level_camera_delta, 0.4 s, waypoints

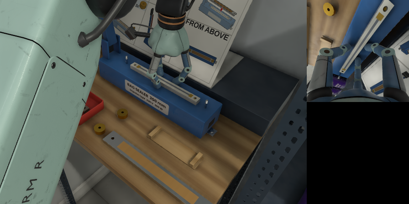R 47 435 535, -2 100 -3, 64 4 77, 40, tips 0 -28 147, 24 14 146, -24 14 147. Base. Camera 517, 3 70 72, 100 -4 0

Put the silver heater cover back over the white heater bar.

R498479470500500500522t500488500i510506500m490506500 B500500500
